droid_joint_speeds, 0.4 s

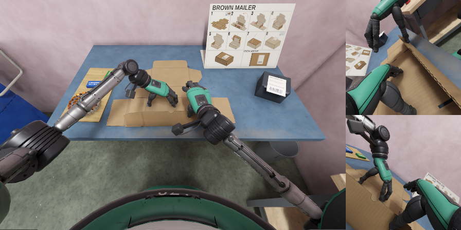R joints 4 31 -38 129 -20 -53 48, 451 -59 914, 51 12 -85, 83 18 53, 96, tips 19 -10 124, 21 104 125, 4 106 125, -13 107 122, -28 102 104. L joints 46 25 -46 78 76 -74 -60, 498 50 835, 1 -2 -100, 0 100 -2, 96, tips 15 11 123, 21 -104 125, 2 -109 125, -12 -106 122, -28 -105 102. Torso joints 293. Base. Head 0 52. Camera 104 0 1336, 56 0 -83, 0 -100 0

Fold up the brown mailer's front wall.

[0.37, -0.05, -0.04, -0.39, 0.55, -0.04, -0.25, 0.09, -0.010, -0.006, -0.003, 0.000, 0.000, 0.000, 0.000, 0.000, 0.000, 0.000, 0.000, 0.000, 0.000, 0.000, 0.000, 0.00, 0.00, 0.00, 0.00, 0.00, 0.00, 0.00, 0.09, 0.000, 0.000, 0.000, 0.000, 0.000, 0.000, 0.006, 0.005, 0.000, 0.000, 0.000, 0.000, 0.000, 0.000, 0.000, -0.001, 0.000, 0.000, 0.000, 0.00, 0.00]
